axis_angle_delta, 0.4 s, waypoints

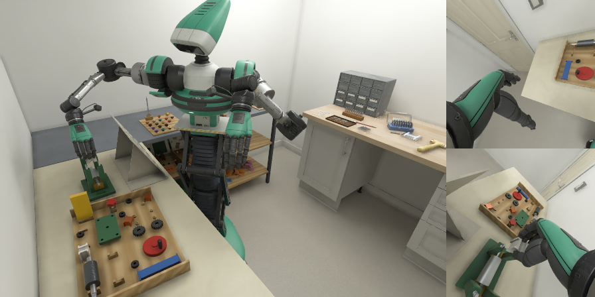R 341 -417 1070, 2 0 -100, 65 76 1, 23, tips 15 29 124, 22 66 125, 4 66 125, -12 65 122, -28 64 109. L 495 226 1234, 0 0 -100, -100 0 0, 96, tips 15 12 123, 21 -106 124, 4 -106 125, -13 -107 122, -28 -104 102. Base. Camera 1167 324 1631, -86 -16 -48, -19 98 2

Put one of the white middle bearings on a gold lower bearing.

right position: -0.1 0.1 -2.8; rotation: 0.00 0.04 -1.00 1.4; gripper: 0.8; thumb: 0.0 3.2 -1.3; index: -0.1 -1.9 -0.7; middle: 0.0 -1.0 -0.3; ring: 0.1 -0.5 -0.2; little: 0.0 0.0 0.0
left position: 0.0 0.0 0.0
